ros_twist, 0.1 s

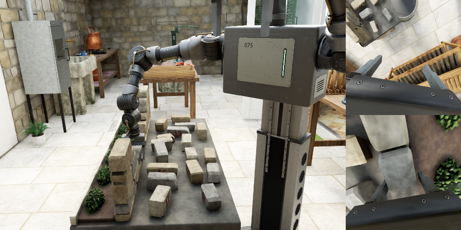R 338 -546 52, 0 1 -100, 69 -72 -1, 76. L 544 140 672, 0 0 -100, 0 100 0, 110. Base. Camera 1130 490 702, -68 -66 -32, -69 73 -3

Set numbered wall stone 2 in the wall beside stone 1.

right_twist: {linear: {x: 0.000, y: -0.001, z: 0.044}, angular: {x: 0.00, y: 0.00, z: 0.00}}
right_gripper: {position: 0.076}
left_twist: {linear: {x: 0.000, y: 0.000, z: 0.000}, angular: {x: 0.00, y: 0.00, z: 0.00}}
left_gripper: {position: 0.110}
cmd_vel: {linear: {x: 0.000, y: 0.000}, angular: {z: 0.00}}
